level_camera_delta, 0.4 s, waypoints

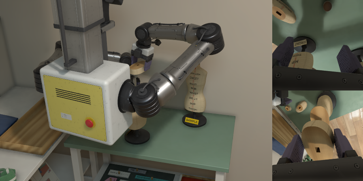R -6 709 1623, -15 98 11, 79 19 -58, 65. L -75 937 1799, 4 100 -9, 90 1 44, 94. Base. Camera 1126, -2 46 89, 100 4 0

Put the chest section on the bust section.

R482503504501494501497 L501500499500502500500 B499500500
